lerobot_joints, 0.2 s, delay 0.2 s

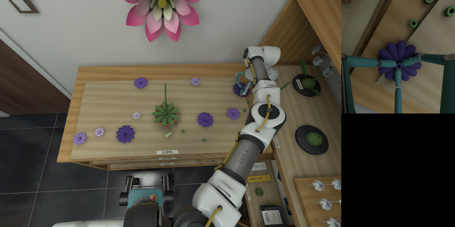R joints 97 47 -107 40 103 -78 -105, 682 -615 759, 0 0 -100, -11 99 0, 13, tips 0 -12 167, 13 8 168, -10 6 168. Torso joints 243. Base. Camera 175 -148 1587, 40 -3 -91, -4 -100 2
{"j1.pos": 97.4, "j2.pos": 46.9, "j3.pos": -106.9, "j4.pos": 39.6, "j5.pos": 103.1, "j6.pos": -78.5, "j7.pos": -104.9, "grip.pos": 7, "thumb_x.pos": 0.0, "thumb_y.pos": -11.5, "thumb_z.pos": 167.3, "index_x.pos": 12.8, "index_y.pos": 8.1, "index_z.pos": 168.0, "middle_x.pos": -10.4, "middle_y.pos": 6.2, "middle_z.pos": 167.7, "t1.pos": 243.0, "forward.pos": 0.0, "left.pos": 0.0, "turn_left.pos": 0.0}

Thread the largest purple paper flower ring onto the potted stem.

{"j1.pos": 98.3, "j2.pos": 47.3, "j3.pos": -106.8, "j4.pos": 40.4, "j5.pos": 102.8, "j6.pos": -79.4, "j7.pos": -104.5, "grip.pos": 0, "thumb_x.pos": 0.0, "thumb_y.pos": -9.7, "thumb_z.pos": 166.3, "index_x.pos": 8.2, "index_y.pos": 5.2, "index_z.pos": 166.5, "middle_x.pos": -8.1, "middle_y.pos": 5.0, "middle_z.pos": 165.7, "t1.pos": 242.9, "forward.pos": 0.0, "left.pos": 0.0, "turn_left.pos": 0.0}
